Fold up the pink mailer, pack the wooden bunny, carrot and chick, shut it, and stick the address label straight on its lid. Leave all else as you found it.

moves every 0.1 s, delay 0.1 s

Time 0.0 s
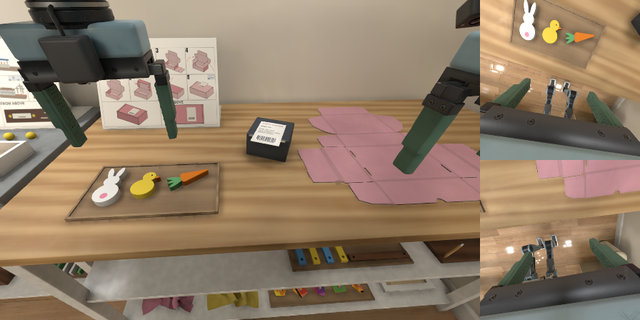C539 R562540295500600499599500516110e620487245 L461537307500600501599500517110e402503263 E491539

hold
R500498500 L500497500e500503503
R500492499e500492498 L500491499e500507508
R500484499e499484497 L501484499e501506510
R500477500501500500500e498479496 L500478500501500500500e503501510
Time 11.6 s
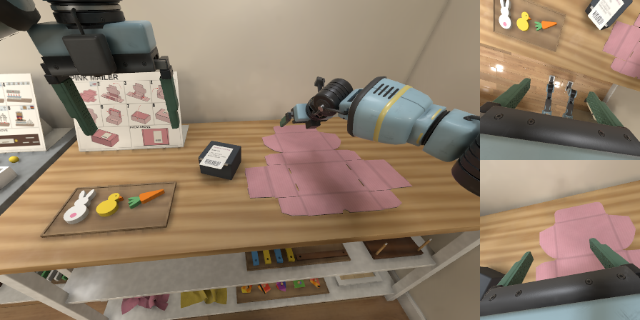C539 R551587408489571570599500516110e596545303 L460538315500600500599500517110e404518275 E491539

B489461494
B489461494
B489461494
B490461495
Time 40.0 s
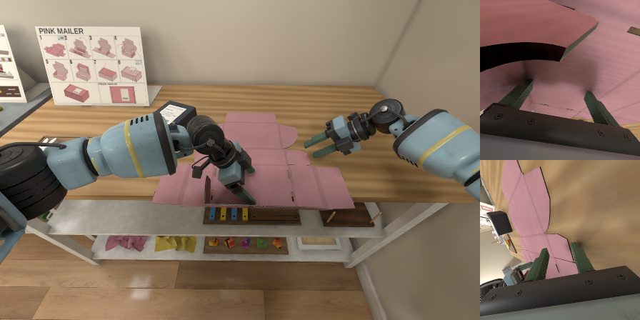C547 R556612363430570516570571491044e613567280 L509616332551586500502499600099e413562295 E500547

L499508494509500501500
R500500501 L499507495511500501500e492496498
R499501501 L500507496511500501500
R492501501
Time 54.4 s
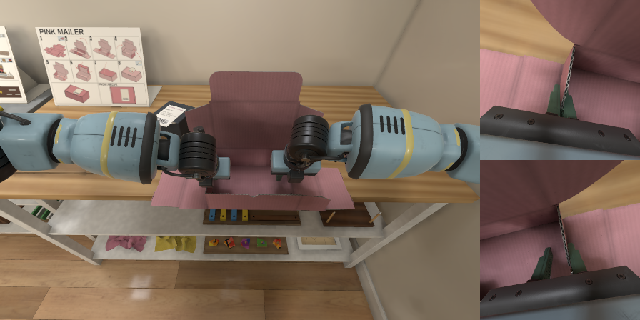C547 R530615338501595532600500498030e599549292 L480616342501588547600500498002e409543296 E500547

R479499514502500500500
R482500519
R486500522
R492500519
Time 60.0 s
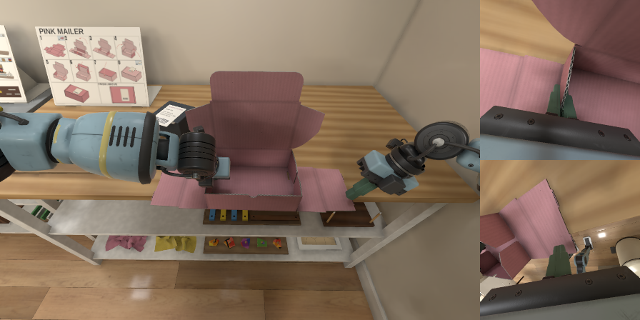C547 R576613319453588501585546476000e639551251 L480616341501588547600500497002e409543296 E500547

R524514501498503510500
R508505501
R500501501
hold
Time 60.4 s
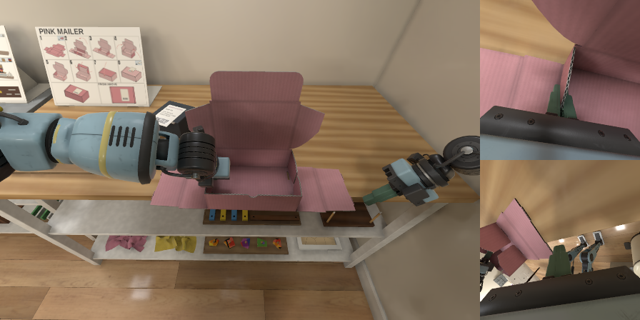C547 R584617319442582501578556471000e640553248 L480616341501588547600500497002e409543296 E500547

R498504501
R492518496
R485529492500501500500
R483512494
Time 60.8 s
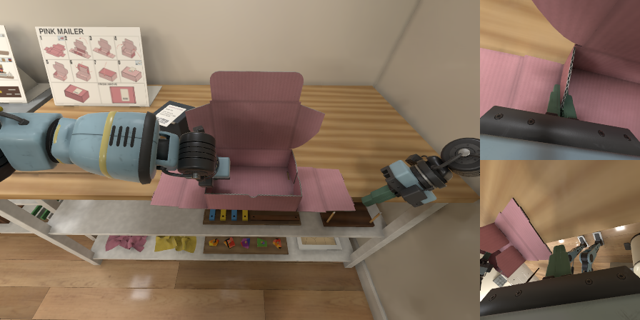C547 R582622317443582501578555471000e640555248 L480616341501588547600500498002e409543296 E500547

R484485499500500500500
R487467503502498500500
R489461503503495500500e501486501
R482459506504493500500e499489505
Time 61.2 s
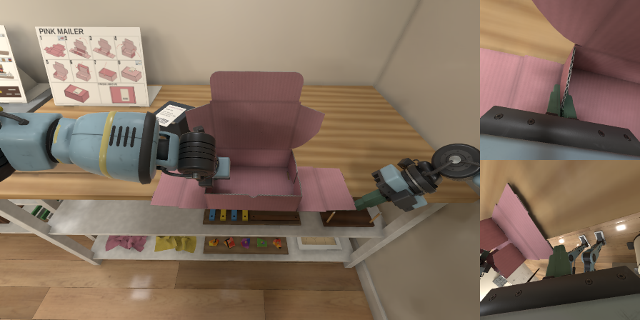C547 R577615316443582502579555473000e640551248 L480616341501588547600500498002e409543296 E500547

R477462510505493500512e496492511
R474469513505493501500e494494515
R473474516506493502521
R477483518508493504500
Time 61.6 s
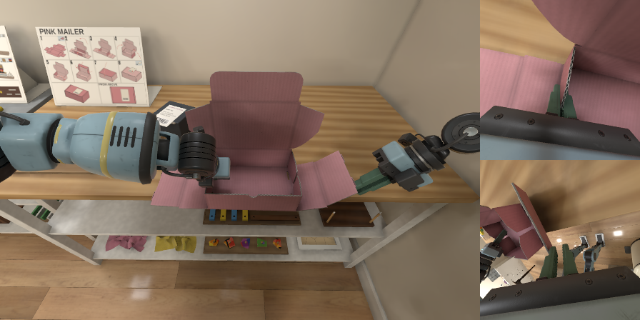C547 R568600320442582502581557486018e638549254 L480616342501588547600500498002e409543296 E500547

R480490518510494506524
R479495517508498509500
R474497517506502511524
R470501515504503511500
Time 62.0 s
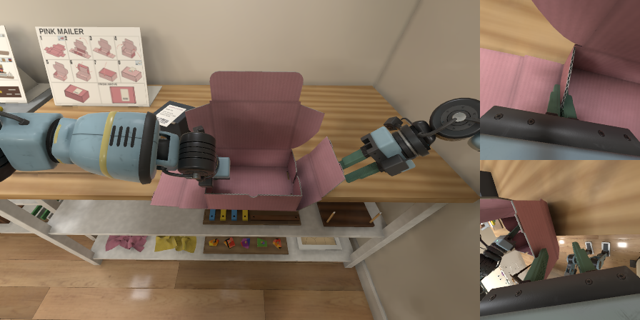C547 R559595327434575508575566498056e635551258 L480616342501588547600500498002e409543296 E500547

R468503512502502509500
R467504508501501505500
R467506505e489500517
R469509503500500494500e486494521
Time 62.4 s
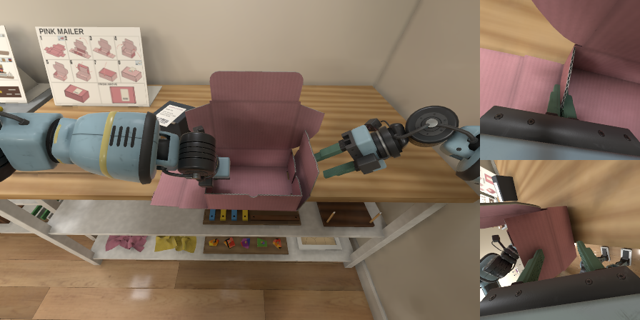C547 R545596331427567512567574498064e631553264 L480616341501588547600500498002e409543296 E500547

R473510502500500487497
R479511501500501483500
R485511501500501482494
R491512502500501481500
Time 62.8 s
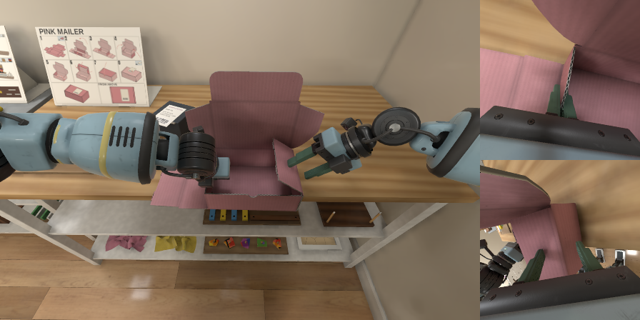C547 R535600331440579513579561498058e624549274 L480616342501588547600500498002e409543296 E500547

R496512503501501480496
R499511503502501480500
R501511504502501480492
R503511506503501481500
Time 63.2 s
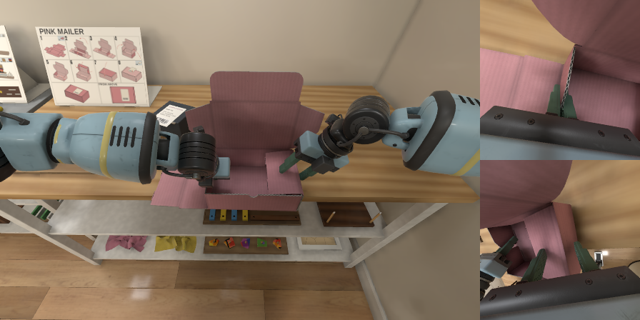C547 R534604331464592516593537498047e616544282 L480616342501588547600500498002e409543296 E500547

R504512509504502482489
R506513512506502482500e480490514
R507515514509502483491e480492513
R507518516512502486500
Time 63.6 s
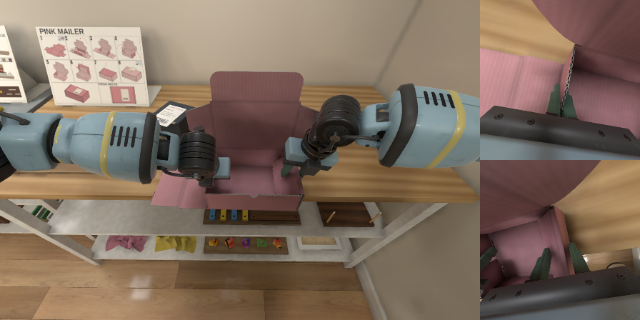C547 R535608335489597524599512498029e607540288 L480616342501588547600500498002e409543296 E500547

R506520516513501490500
R506515511509501494500
R507512507503501497500
hold
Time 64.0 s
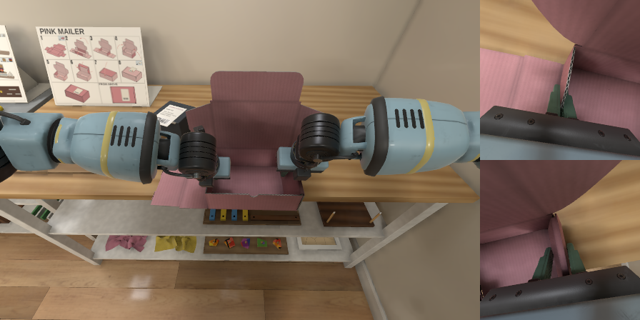C547 R536612339499592538600502498028e605541289 L481616342501588547600500498002e410543297 E500547

hold
R509506503499501497472
R510506503
R512504503
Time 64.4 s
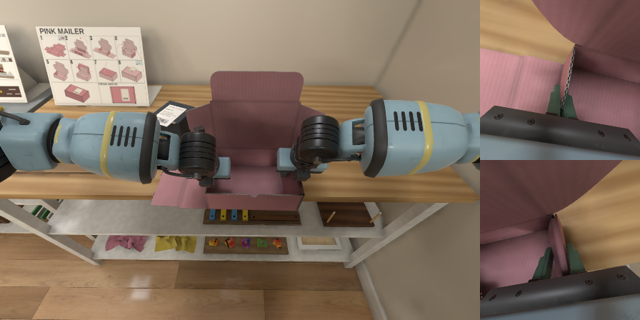C547 R536612339498593538600502499024e605541289 L481616342501588547600500498002e410543297 E500547

R511504503
R507503503
R506501503
R506500503500501500500
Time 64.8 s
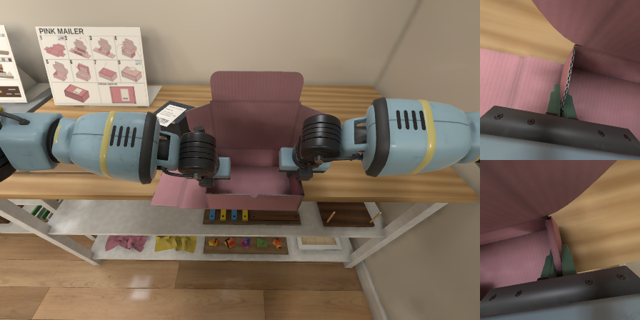C547 R538612339501593538600500498009e606540289 L481616341501588547600500498002e410543296 E500547

R507498503
R507497503
R507496503
R506496503
hold
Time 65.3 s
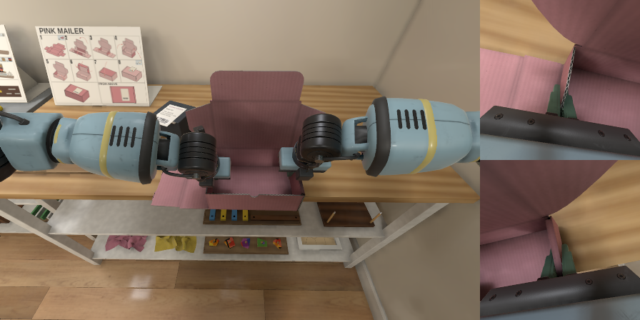C547 R538611339501593538600499498009e605540289 L481616341502588547600499498002e409543296 E500547

hold
hold
R507503506507501501506
R507508508513501501500
R507510507512501500500
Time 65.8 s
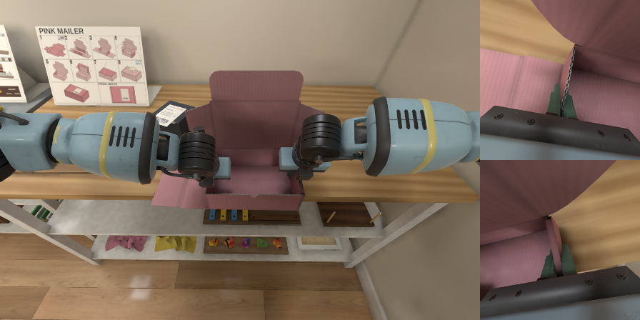C547 R538612340500590543600500499009e606541288 L481616341501588547600500498002e410543296 E500547

R506513505506501500500
R506516504503501500500
R506518503503501500500
R506518503503501500500
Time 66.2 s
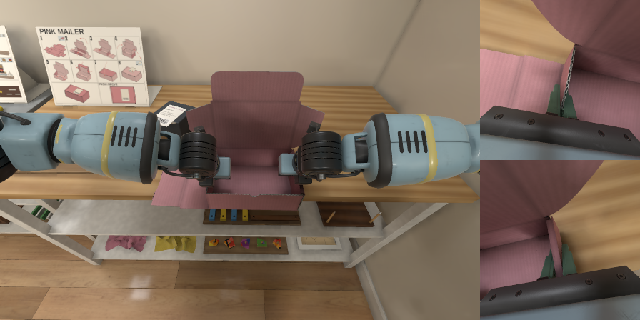C547 R538613341501585553600500499010e607543289 L481616342501588547600500498002e410543297 E500547

R506517502502502500500
R506517502
R506517502501501500510
R506517502501501500505
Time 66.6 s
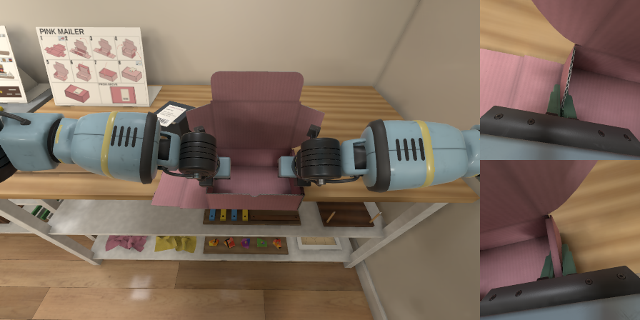C547 R538614342500584555600500498009e607544289 L481616342501588547600500498002e410543297 E500547

hold
R506516502
hold
hold
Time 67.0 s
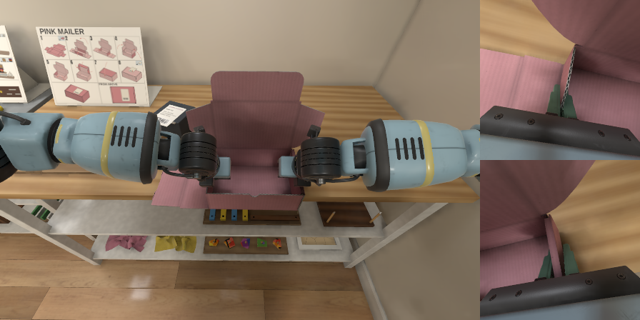C547 R538614341501584553600501498014e607544289 L481616342501588547600500498002e410543297 E500547

R506514503502500499486
R506513503 L495516499499500502515
R506512503 L495513499
L495509499499500502531
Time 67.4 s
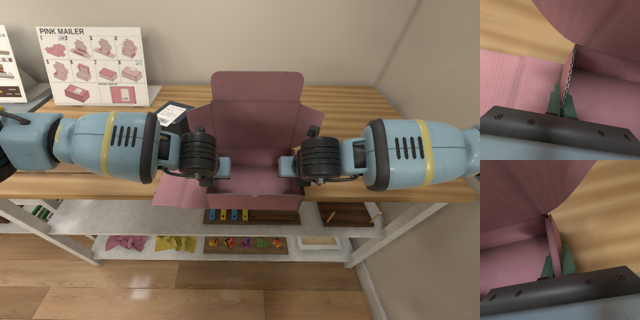C547 R538614341501585553600500498009e607544288 L480616342500588547600501498017e410543297 E500547

L500505499
L504499498498501500500
L503481491496501500500
L500461484494500499500e492472495
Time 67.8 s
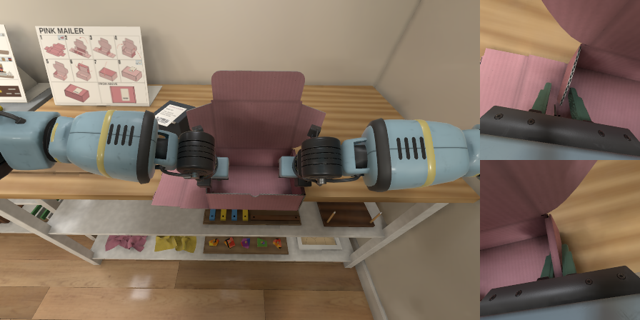C547 R538614341501585553600501498009e607544288 L479612339500590544600501498034e408541296 E500547

L498451480492500499500e490468493
L495454480490501498492
L483470484489501494500
L470487488488501489491
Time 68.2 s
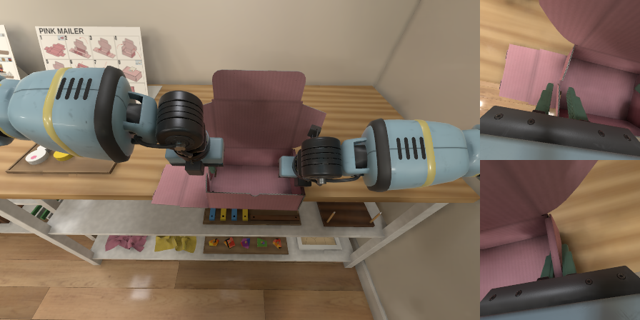C547 R538614341501585553600501497009e607544288 L476594331505594533600496497026e400531291 E500547

L462499490487501486500
L461504491487501485496
L462510492487499486500
L464517492487497487500e466518470
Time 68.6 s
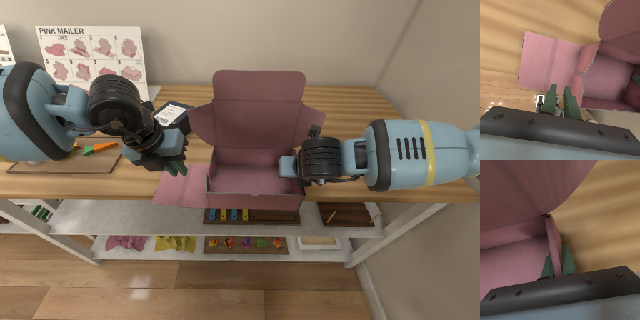C547 R538614341501585553600501498009e607544288 L459595326525596515597475499014e380538278 E500547

L467524492488494487500e471517471
L469528492489492488500
L470530492489491488500
L469530493489492487500
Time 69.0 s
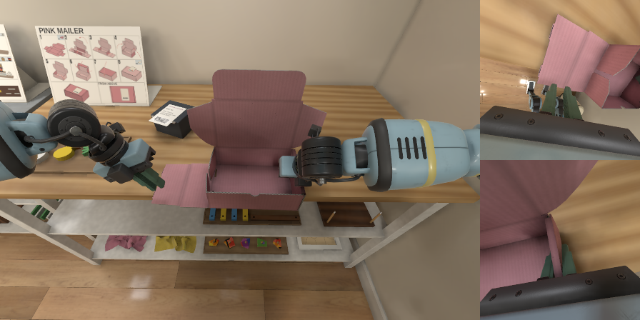C547 R538614341501585553600501498009e607544288 L445606322542591503590458514014e370545267 E500547

L465529496491493486500
L464526500494494486500
L476517501498497491500
hold
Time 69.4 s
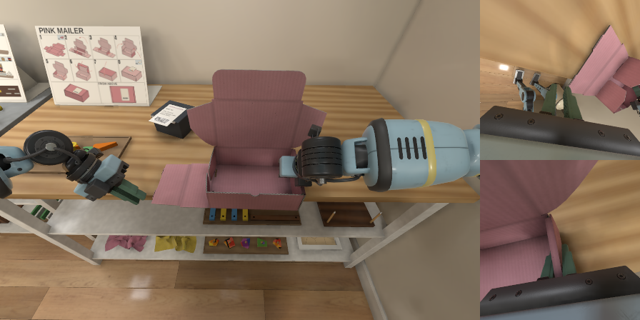C547 R538614341501585553600500498009e608544288 L432616321558582499579445525014e364552257 E500547

L501501502500500500500
hold
L502504501
L510517499
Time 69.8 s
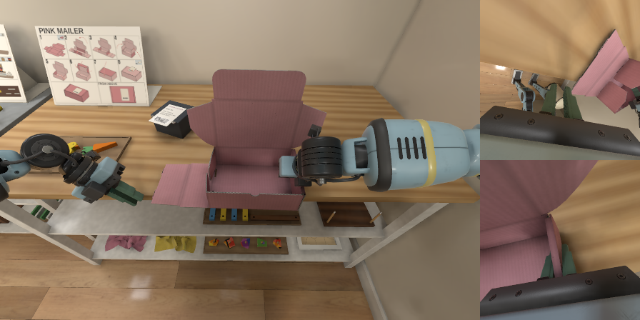C547 R538614341501585553600500498009e607544288 L432617321558582499579444525014e364552257 E500547

L519528498e507508510
L521512499e507502511
L518486500500501500500e503493506
L513467501501503500500
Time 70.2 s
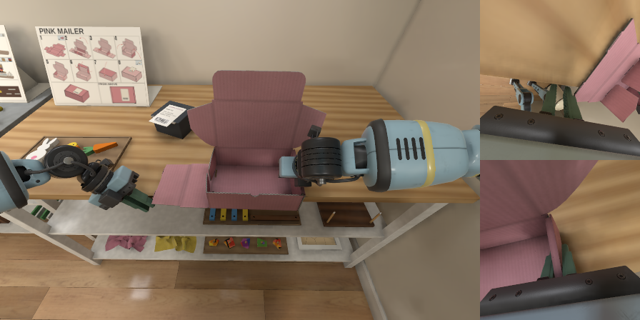C547 R538614341501585553600500498009e607544288 L439621320557582499579445525013e366553260 E500547

R504512502 L513460502503505499500
L517460506505506499500
L521463511505507500500
L525468516505508500500
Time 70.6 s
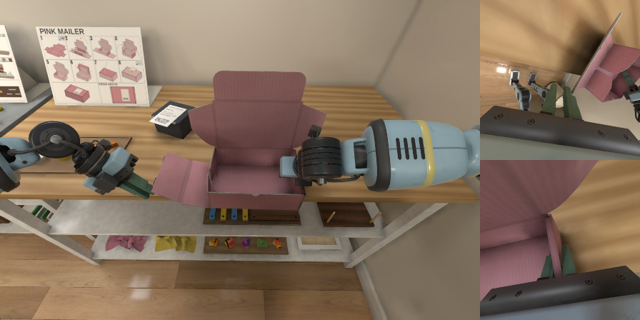C547 R539615342502585553600500497009e607544288 L445604322558582499581443515014e367549263 E500547

L527473519506507498512
L524483520508506496500e512495517
L521490520509505493532
L522495518508502491500
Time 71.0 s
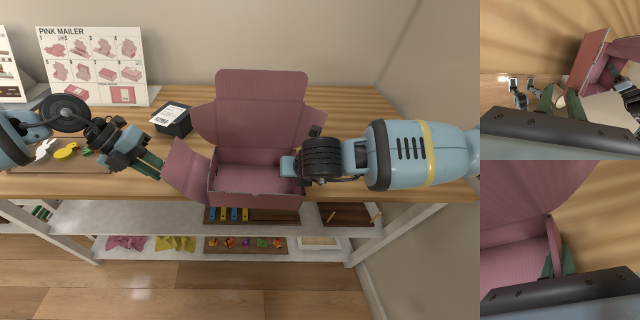C547 R539614341502585553600500497009e607544288 L455595330562578502578438500039e372547270 E500547

L526497516506499489524
L531500513503498489500
L533502511502498490504
L534505507501498494500
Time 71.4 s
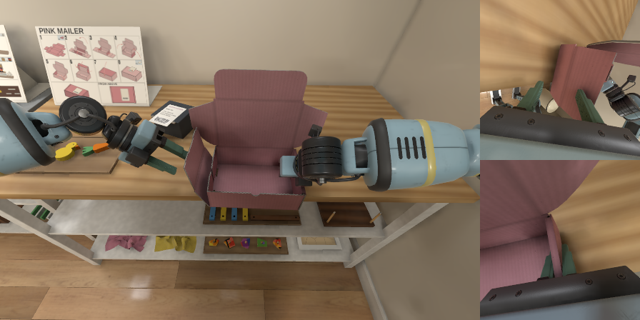C547 R539614341502585553600500497009e607544288 L467594335573568507568427497066e376551274 E500547

L533506503500499499500e515500515
L530508501500500506500
L526510500501500512496
L520512500501499517500
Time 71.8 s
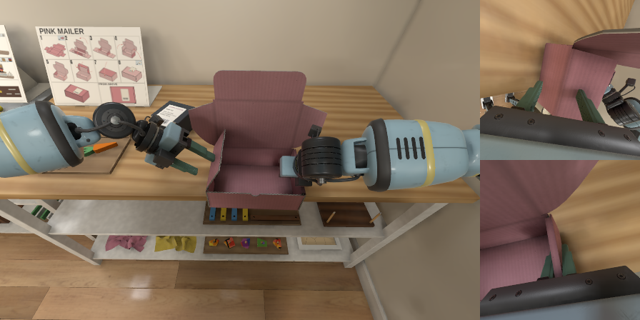C547 R539614341502585553600500497009e607544288 L480597335569572509572431497065e384550281 E500547

L515512501501499519493
L509512502502499520500
L503512502502499520496
L499511503502499520500e525480514
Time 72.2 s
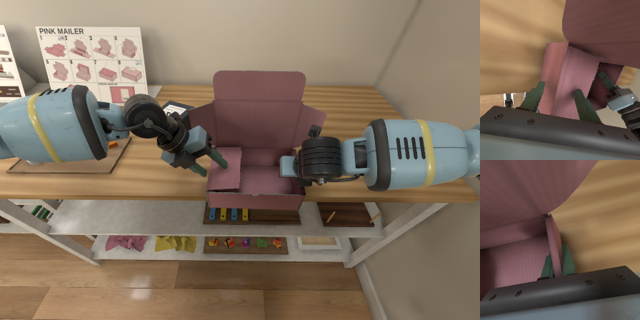C547 R539614341502585553600500497009e607544288 L484601335547588512588453497054e394541289 E500547

L498511505503499520492e527479513
L498511507505499519500
L496512509506498518489
L494515511507498518500
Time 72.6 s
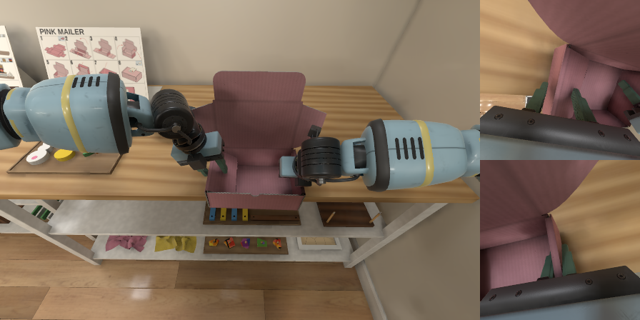C547 R538615342502585553600500497009e607544288 L483606337522596518598479496035e405534294 E500547

L492515514509498517490
L493519516512499513500
L494520517514499509500
L492517512509499506500
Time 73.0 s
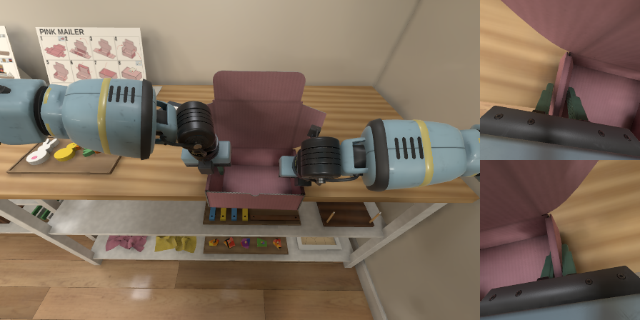C547 R538615342502585553600500497009e606544289 L483611343505594535600496496027e413533297 E500547

L491513508
hold
hold
L491509506500499503472
L491508508500500503500
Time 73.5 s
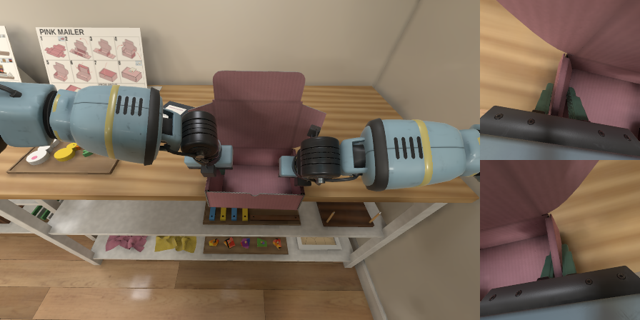C547 R538615342502585553600500497009e606544289 L483612343505593537600497495028e414533297 E500547

L490506508
R503512501503499500500 L489505506
L491505505
L495503504
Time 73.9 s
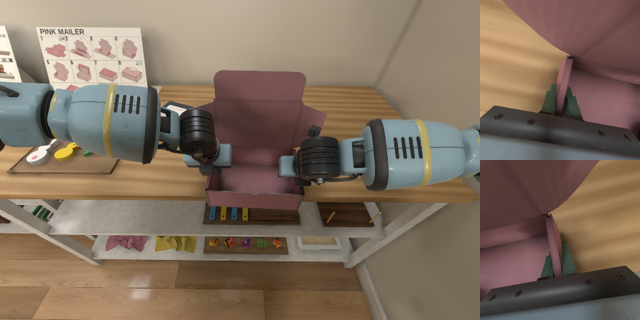C547 R539615342502585553600500496009e607544288 L482611344504593537600498495009e414533297 E500547

L494502504
L494500504
L494499504
R503512501 L494498504
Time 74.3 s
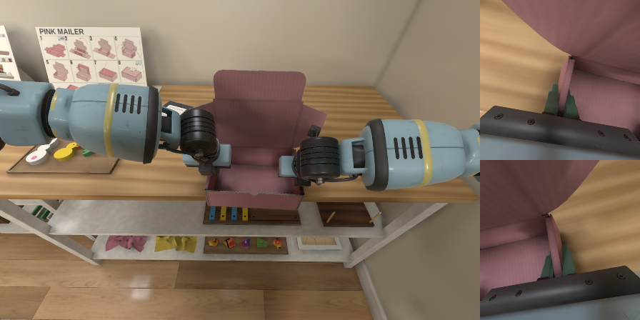C547 R538615341502585553600500496009e606544288 L481611344502593537600500495008e414532297 E500547

L494498504
hold
hold
L494505506507499499506
L494510508513499499500
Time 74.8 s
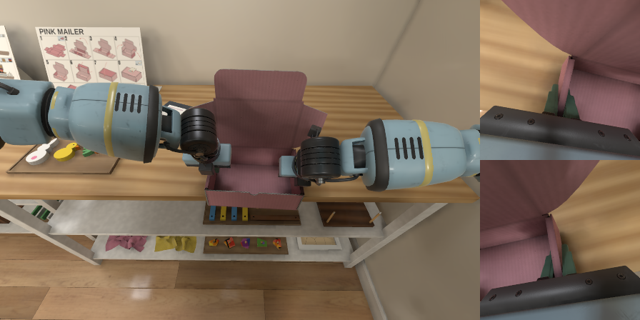C547 R538615342502585553600500496009e606544288 L481611344502592538600500495009e413532297 E500547

L494512508512499499500e498504500
L495514505506499500500
L494515504503499500500
L494517504503498500500
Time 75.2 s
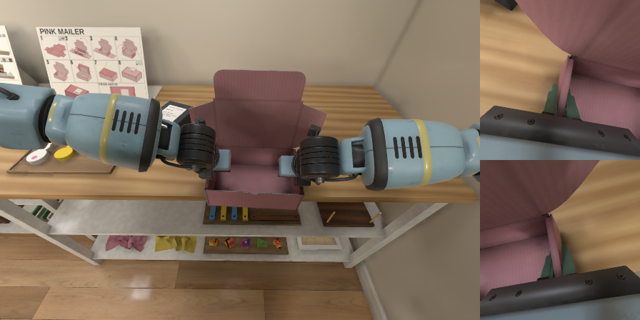C547 R538614342503585553600500496009e606544289 L481612346504586551600499494009e413533297 E500547

L494518503503499500500
L494518503502499500500
L494518502
L494518502501499500510
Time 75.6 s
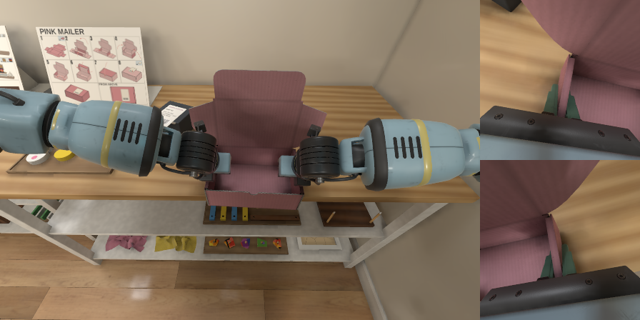C547 R538614342502585553600500496009e606544289 L481613347504584554600499494009e413534297 E500547

L494518502501499500505
hold
L495516503
hold
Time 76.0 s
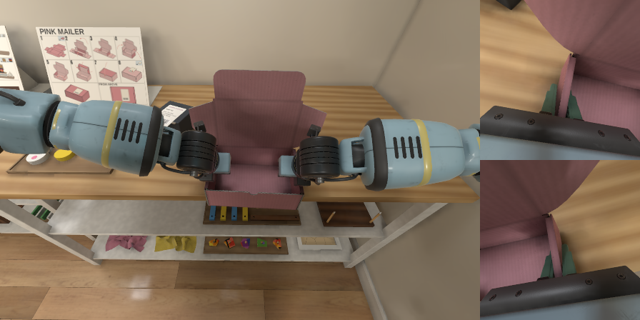C547 R538614342502585553600500496009e606544289 L481614347504585553600499495014e413534297 E500547

hold
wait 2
R503506501 L495509503503500501510
R503502501 L495500501503500501515
R503501501 L494482492
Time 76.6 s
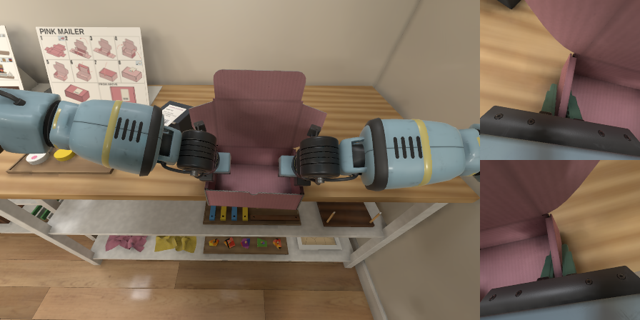C547 R538614341503585553600500496009e606544288 L481613346502585552600500495025e413533297 E500547

L495462481502500499500
R502501500 L495450476495501499500
L489452478487500500500
L472466487486497500500e474477482
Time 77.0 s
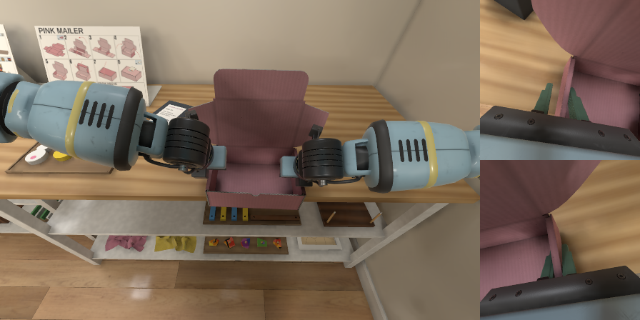C547 R538613341499583556600502499009e608544287 L478598338503587549600499495031e406522292 E500547

R508505502 L453480495489494500500e465488479
R508509511499503493500 L435490501492492502500e457496475
R511513521499503492500 L423496505494490503493
R505501498500501500500 L507500500501501500500e506499503
